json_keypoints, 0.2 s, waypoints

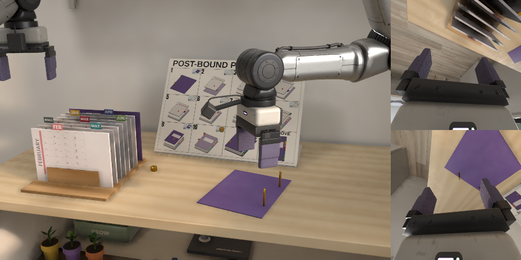R 102 -127 893, 0 0 -100, 96 28 0, 94. L 249 373 1040, 0 0 -100, 0 -100 0, 94. Base. Camera -681 15 1184, 96 -2 -29, -3 -100 -1
{"right": {"points": [101.7, -126.6, 1013.1, 47.5, -142.5, 892.9, 157.0, -110.8, 893.4]}, "left": {"points": [248.4, 373.5, 1160.5, 248.7, 316.3, 1040.6, 248.6, 430.3, 1040.4]}, "base": [0.0, 0.0, 0.000]}

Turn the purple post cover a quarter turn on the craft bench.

{"right": {"points": [101.1, -126.0, 1013.1, 46.8, -141.8, 892.9, 156.3, -110.2, 893.2]}, "left": {"points": [248.2, 373.9, 1160.5, 248.2, 317.0, 1040.4, 248.1, 431.0, 1040.5]}, "base": [-3.8, -15.7, 0.077]}
